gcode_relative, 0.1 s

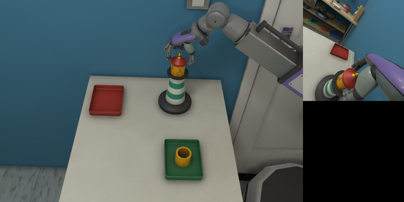R 663 -319 230, 0 2 -100, 85 -53 -1, 65, tips 15 7 122, 24 87 123, 7 87 123, -8 31 78, -18 33 70. Camera 950 588 970, -14 -69 -71, -98 18 2

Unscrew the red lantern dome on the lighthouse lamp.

G91 G1 X-0.4 Y-0.2 Z0.2 A0.1 B-0.1 C-12.7 S65.0
